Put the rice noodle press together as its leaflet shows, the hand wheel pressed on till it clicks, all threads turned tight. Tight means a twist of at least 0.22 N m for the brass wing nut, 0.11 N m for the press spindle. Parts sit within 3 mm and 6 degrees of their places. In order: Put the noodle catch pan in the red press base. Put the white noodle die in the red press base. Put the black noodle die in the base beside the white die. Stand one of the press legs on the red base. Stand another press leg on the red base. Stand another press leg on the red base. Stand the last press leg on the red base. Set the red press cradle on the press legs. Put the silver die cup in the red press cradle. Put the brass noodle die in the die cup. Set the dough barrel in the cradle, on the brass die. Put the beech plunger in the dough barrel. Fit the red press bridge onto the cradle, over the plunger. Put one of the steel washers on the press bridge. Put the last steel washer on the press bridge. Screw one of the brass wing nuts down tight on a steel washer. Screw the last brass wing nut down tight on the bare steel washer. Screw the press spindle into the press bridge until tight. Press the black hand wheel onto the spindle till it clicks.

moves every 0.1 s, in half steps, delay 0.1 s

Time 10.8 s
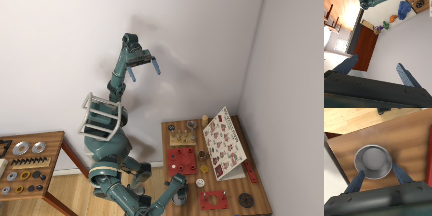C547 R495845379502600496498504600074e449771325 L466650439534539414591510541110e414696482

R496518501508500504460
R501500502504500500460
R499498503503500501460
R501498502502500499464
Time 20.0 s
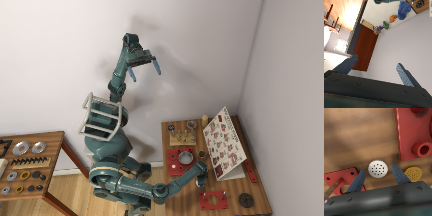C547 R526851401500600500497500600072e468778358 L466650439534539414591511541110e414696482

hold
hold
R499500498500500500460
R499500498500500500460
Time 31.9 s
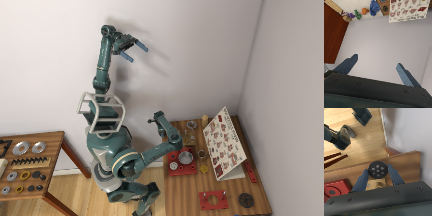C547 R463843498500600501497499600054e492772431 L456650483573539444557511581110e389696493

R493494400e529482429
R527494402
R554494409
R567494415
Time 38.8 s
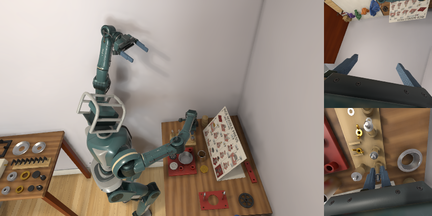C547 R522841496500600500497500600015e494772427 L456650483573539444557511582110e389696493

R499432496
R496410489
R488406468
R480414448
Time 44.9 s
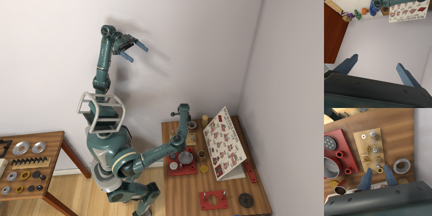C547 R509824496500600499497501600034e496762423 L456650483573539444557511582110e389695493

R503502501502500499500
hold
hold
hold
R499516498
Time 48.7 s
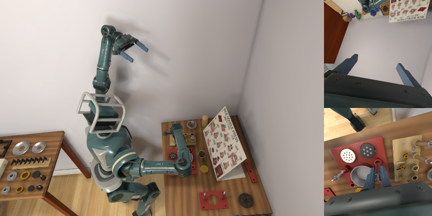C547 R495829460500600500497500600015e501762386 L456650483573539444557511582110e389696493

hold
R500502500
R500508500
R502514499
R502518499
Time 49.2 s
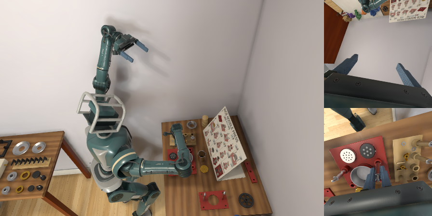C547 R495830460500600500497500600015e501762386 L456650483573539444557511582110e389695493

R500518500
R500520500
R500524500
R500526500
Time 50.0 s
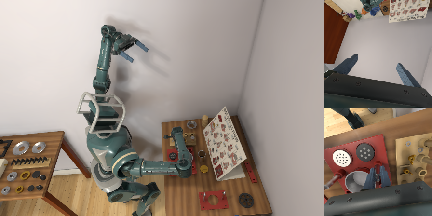C547 R495838460500600500497500600015e501766387 L456650483573539444557511582110e389695493

hold
R500500500500500500511
hold
hold
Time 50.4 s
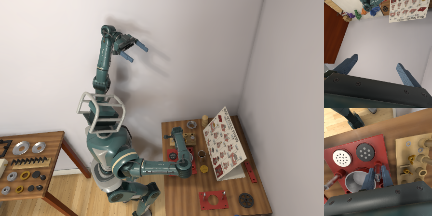C547 R495838459500600500497500600021e501766386 L456650483573539444557511582110e389695493

hold
R500498500
R500482500
R500460500
R500432500e497464497
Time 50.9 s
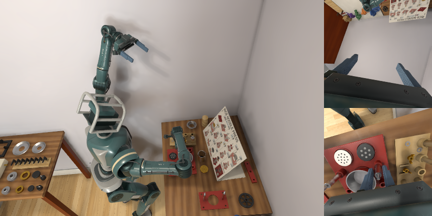C547 R495837459500600500497500600026e501766386 L456650483573539444557511582110e389696493

R500414504500500500508e496454500
R501426532
R502452561
R503478588
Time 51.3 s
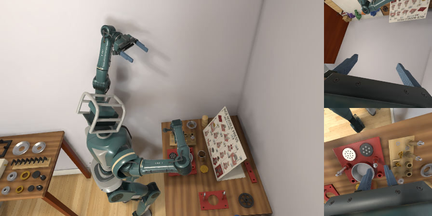C547 R495821464500600500497500600034e500758387 L456650483573539444557511582110e389695493

R504494601
R504500607
R505502605
R504510590
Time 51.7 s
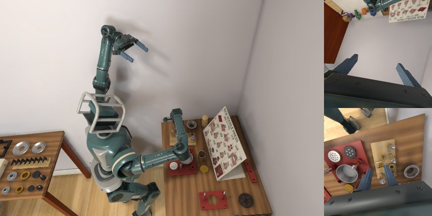C547 R496819485500600500497500600034e500757407 L456650483573539444557511582110e389695493

R504520569
R504528539
R503528514
R501518502
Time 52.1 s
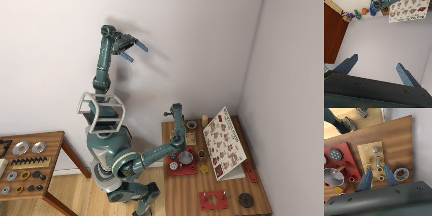C547 R497823497500600500497500600034e496760422 L456650483573539444557511582110e389695493

hold
hold
hold
R502518499
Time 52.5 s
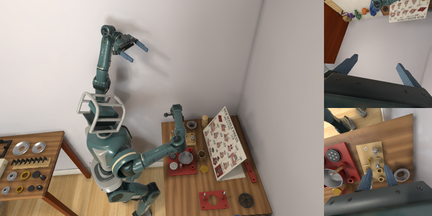C547 R497825497500600500497500600034e496762422 L456650483573539444557511582110e389695493

R504536499
R502556499
R502564499
R500554500
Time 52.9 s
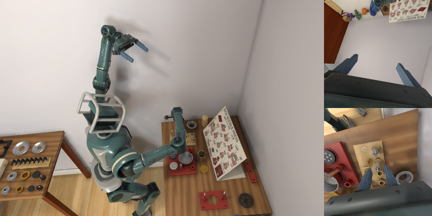C547 R497833497500600500497500600034e496765423 L456650483573539444557511582110e389695493

R500536500
R498520501
R500510500
R500504500
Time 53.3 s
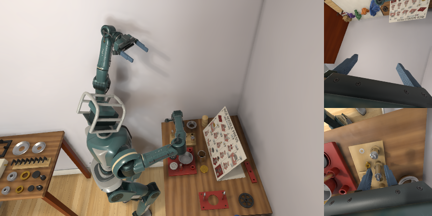C547 R497840497500600500497500600034e496770423 L456650483573539444557511582110e389695493

hold
R500500500500500500466
hold
hold
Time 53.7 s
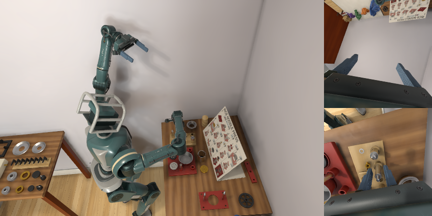C547 R497841497500600500497500600027e496770423 L456650483573539444557511582110e389695493

hold
hold
hold
R500496500
R500480500
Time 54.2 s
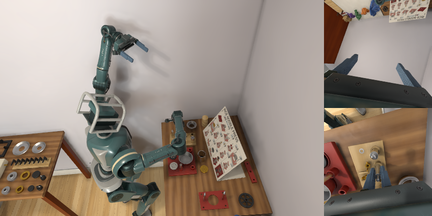C547 R497841497500600500497500600015e496770423 L456650483573539444557511582110e389695493

R500456500
R500426500e500456496
R502406493
R518426461
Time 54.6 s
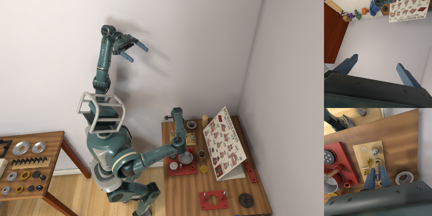C547 R497829497500600500497500600015e496765423 L456650483573539444557511581110e389695493

R535464429
R547490408
R548498401
R548498399
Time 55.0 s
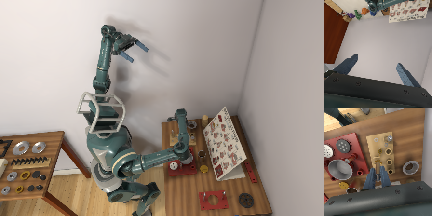C547 R505822482500600501497499600015e500760409 L456650483573539444557511581110e389695492

R547502403
R540514419
R529528440
R514534469e499510475
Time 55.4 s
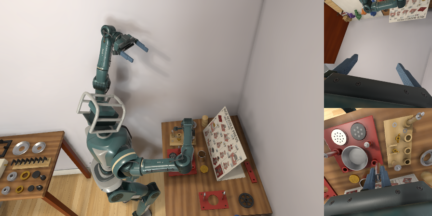C547 R513824463500600501497499600015e501761390 L456650483573539444557511581110e389695492

R505532490e500506494
R500518500
R501506502
hold
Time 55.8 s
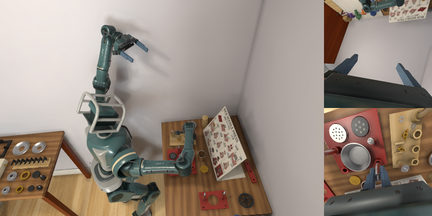C547 R515829460500600500497500600015e501763387 L456650483573539444557511582110e389695493

hold
R500506500
R500514500
R502518499
R500518500
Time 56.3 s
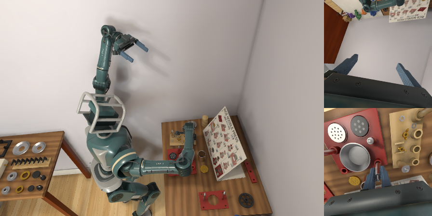C547 R515830460500600500497500600015e501763387 L456650483573539444557511582110e389695493

R500522500
R500526500
R500526500
R500522500
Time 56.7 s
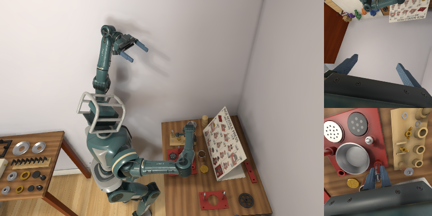C547 R515835460500600500497500600015e501765388 L456650483573539444557511582110e389695493

R500512500
hold
hold
R500500500500500500511
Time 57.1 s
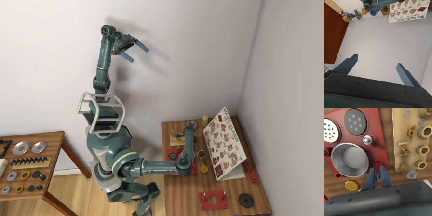C547 R515839460500600500497500600015e501767388 L456650483573539444557511582110e389695493

hold
hold
hold
R500498500
R500484500
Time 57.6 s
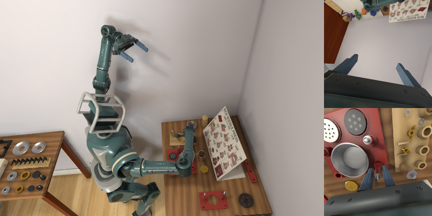C547 R515839460500600500497500600026e501767388 L456650483573539444557511582110e389695493

R498464501
R497436503
R492422512500500500508
R472438538500502500500
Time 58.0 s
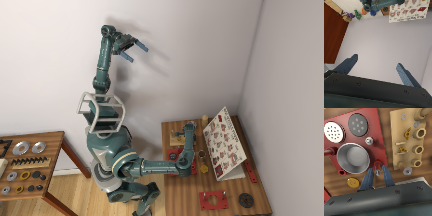C547 R515833460500600500497500600026e501764387 L456650483573539444557511582110e389695493

R452468567
R443484581498502501500e498484580
R442486584500504500500e493484579
R442486584500504500500
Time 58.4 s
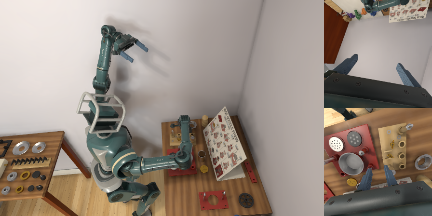C547 R506822472500600500498500600034e501760398 L456650483573539444557511582110e389695493

R442488584500504500500
R442488584
R443488581500502500500
R447488575502504499500
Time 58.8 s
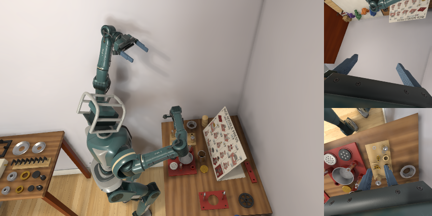C547 R496819488500600499501501600034e498758416 L456650483573539444557511582110e389696493

R452488567
R467492549
R479496529
R490498512
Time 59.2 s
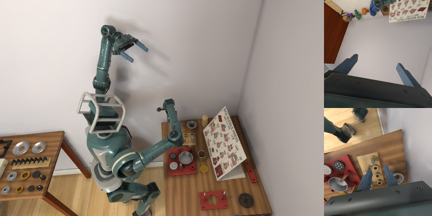C547 R484817504500600500503500600034e492757430 L456650483573539444557511582110e389696493

hold
hold
hold
B499499495
B496497480
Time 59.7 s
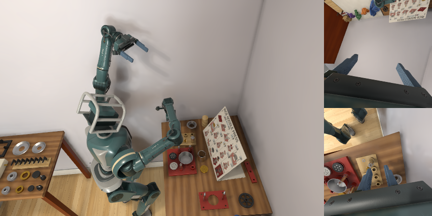C547 R483817506500600500503500600034e491757431 L456650483573539444557511582110e389696493

R502500499 B493494462
B490491449
B490490447
B491492455
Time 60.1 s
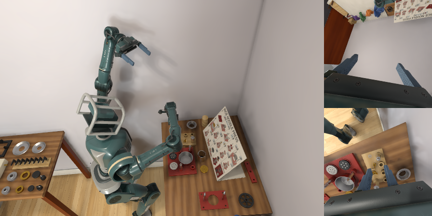C547 R488817493501600500512500599034e489757418 L459650473567539437564511576110e393696489

B495495472
hold
hold
hold
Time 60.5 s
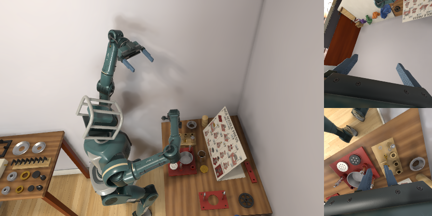C547 R492816479501600500521499598034e486757404 L461650461561539431571510569110e397696484

hold
hold
hold
hold
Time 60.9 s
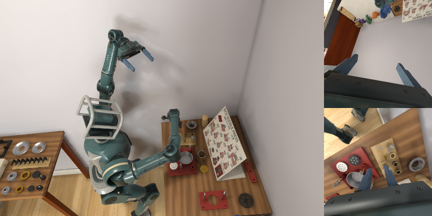C547 R492817480501600500521500598034e486757405 L461650463562539431571511570110e397696485

R494504513
R487508528
R476516550500502500500
R470520567
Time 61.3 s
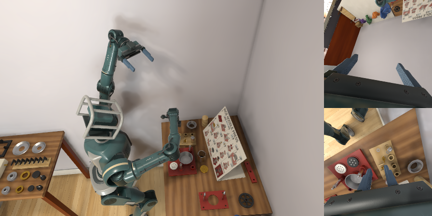C547 R490818484500600500521500598034e485758408 L461650462562539431571511570110e397696485

R470524567500502500500
R475524554500502500500
R486524531
R494520513
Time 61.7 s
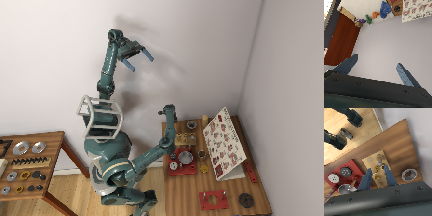C547 R485823497500600500523500597034e480761421 L461650463562539431571511570110e397696485

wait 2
R500500500
hold
R500502500
R503516501
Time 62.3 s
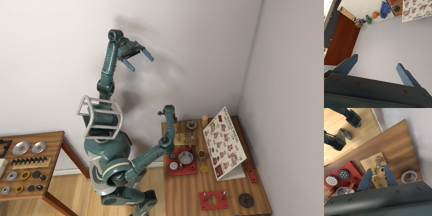C547 R484825497500600500523500597034e479763423 L461650462562539431571511570110e397696485

R503534503
R501554502
R498564501
R500552500
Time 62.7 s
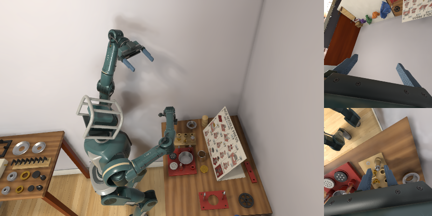C547 R485831498500600500523500597034e479766423 L461650462562539431571511570110e397696485

R500534500
R500520500
R500510500
hold
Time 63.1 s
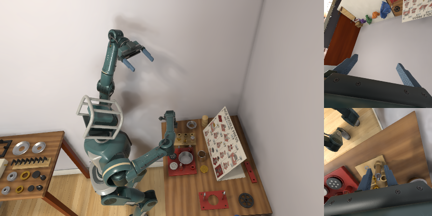C547 R484840498500600500523500597034e478771424 L461650462562539431571511570110e397696485

hold
R502500499500500500466
hold
R500500500
hold
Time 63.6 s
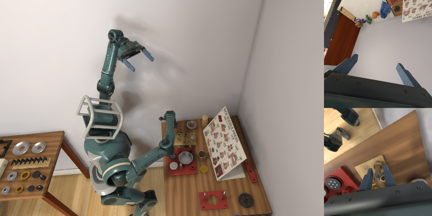C547 R485840498500600500523500597024e478771424 L461650462562539431571511570110e397696485

hold
hold
R500498500
R500484500
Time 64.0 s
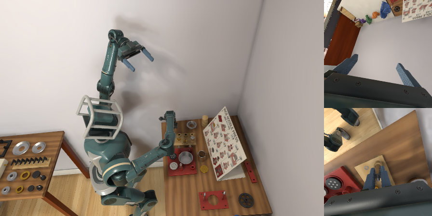C547 R485840498500600500523500597015e478771424 L461650462562539431571511570110e397696485

R500462500
R501434497
R505414490
R514412469
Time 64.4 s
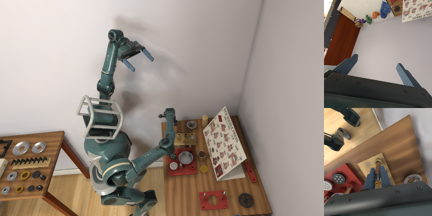C547 R485830497501600500523500597015e479767423 L461650463562539431571511570110e397696485

R524426444
R533452423
R540476412
R542492407
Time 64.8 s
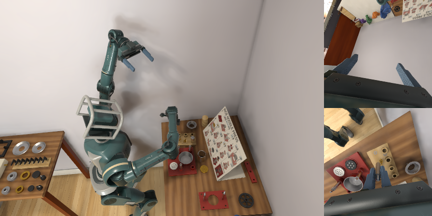C547 R490817484501600500523500597015e484758412 L461650462562539431571511570110e397696485

R542496407
R542500407
R542500405e512496412
R542500405e506494414
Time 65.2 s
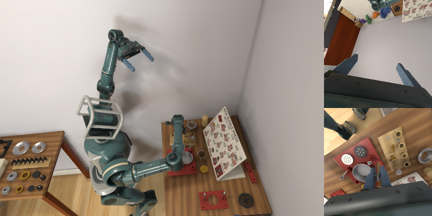C547 R499817465500600500522500597015e489758392 L461650462562539431571511570110e397696485

R542498407e501498418
R542500407e496502416
R542502407e492502422
R540510408 Le501500502
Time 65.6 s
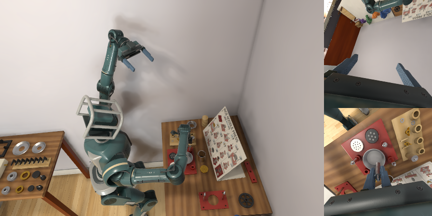C547 R508817445500600500522500597015e490757374 L461650462562539431571511570110e397696484

R538522413
R530542431
R521556454
R512550476
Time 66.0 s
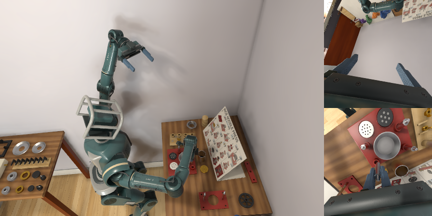C547 R515821429500600500523500597015e487760360 L461650462562539431571511570110e397696485

R505532492
R501514497
R500504500
hold
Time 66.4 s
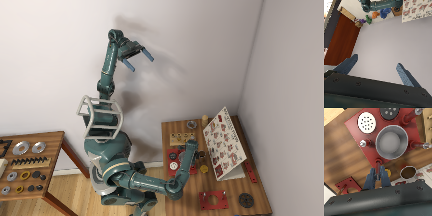C547 R516829426500600500523500597015e487764358 L461650462562539431571511570110e397696485

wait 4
R499498503
hold
hold
hold
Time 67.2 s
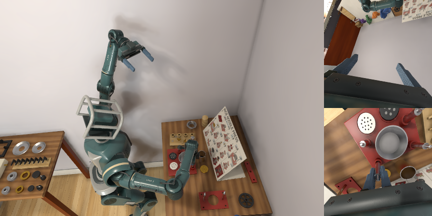C547 R516829426500600500523500597015e487764358 L461650462562539431571511570110e397696485

R502508499
R502514499501500502500
R502518499
R500518500
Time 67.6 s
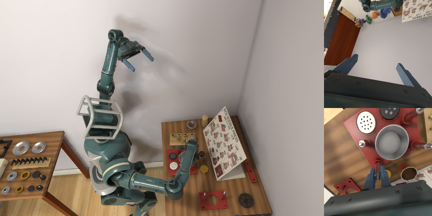C547 R516831426500600500523500597015e487764358 L461650462562539431571511570110e397696485

R500522500
R500524500
R500526500
R500522500
